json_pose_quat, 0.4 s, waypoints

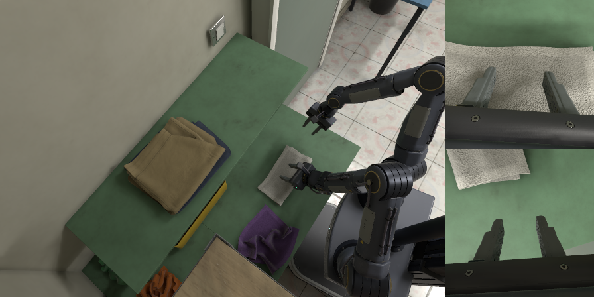R 410 -299 903, 24 21 -95, 94 -31 17, 40. L 421 -96 834, 69 -15 -71, -21 -98 0, 58. Base. Camera 374 346 2070, 26 -31 -91, -88 -47 -10
{"right": {"position": [0.410, -0.299, 0.903], "rotation": [0.012, -0.793, -0.587, -0.161], "gripper": 0.040}, "left": {"position": [0.421, -0.096, 0.834], "rotation": [0.041, 0.919, -0.096, 0.380], "gripper": 0.058}, "base": [0.000, 0.000, 0.000]}

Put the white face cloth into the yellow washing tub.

{"left": {"position": [0.424, -0.100, 0.805], "rotation": [0.038, 0.920, -0.090, 0.379]}}
